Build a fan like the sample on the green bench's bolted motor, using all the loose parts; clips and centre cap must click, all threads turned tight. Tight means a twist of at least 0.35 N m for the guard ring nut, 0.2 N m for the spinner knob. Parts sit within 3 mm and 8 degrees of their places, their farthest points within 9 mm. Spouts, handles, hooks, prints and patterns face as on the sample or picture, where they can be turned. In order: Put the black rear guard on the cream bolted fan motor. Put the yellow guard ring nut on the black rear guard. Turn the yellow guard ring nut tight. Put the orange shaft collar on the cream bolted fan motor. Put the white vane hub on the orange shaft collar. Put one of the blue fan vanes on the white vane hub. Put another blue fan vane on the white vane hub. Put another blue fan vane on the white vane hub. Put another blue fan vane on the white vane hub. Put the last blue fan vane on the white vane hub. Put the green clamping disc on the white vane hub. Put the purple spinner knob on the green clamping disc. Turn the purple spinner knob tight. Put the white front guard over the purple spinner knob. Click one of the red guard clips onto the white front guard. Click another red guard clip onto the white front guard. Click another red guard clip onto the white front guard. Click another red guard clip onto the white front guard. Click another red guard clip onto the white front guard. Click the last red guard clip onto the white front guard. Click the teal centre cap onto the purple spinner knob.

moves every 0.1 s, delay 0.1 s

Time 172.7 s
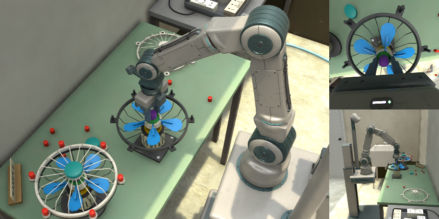C551 R486764458499600500557500582038e554655432

hold
R500500500500500500462
hold
hold
hold
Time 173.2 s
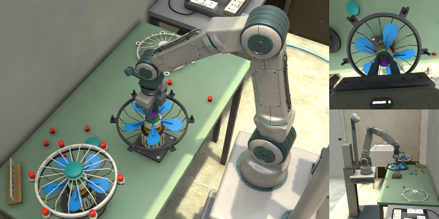C551 R486764458499600500554500584028e554655432

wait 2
R501500501500512500500
R501501501500525500500
R501501501500535500500
R501501501500540500500
R501501501500538500500
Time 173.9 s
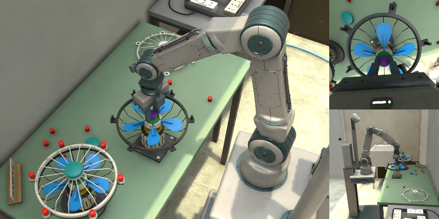C551 R486764458499600500577500564028e554655432

R501501501500532500500
R501501501500519500500
hold
hold
R501501501500513500500
